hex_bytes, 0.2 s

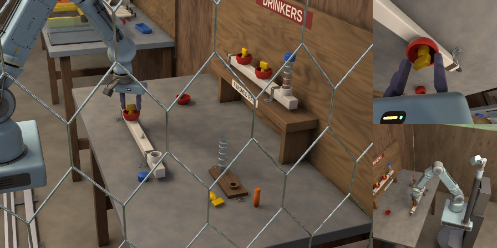R -201 697 1554, 1 100 0, -97 1 24, 44. Base. Camera 787, 1 44 90, 100 -1 0

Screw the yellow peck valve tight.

8647E87FD8008112DA63C800800800
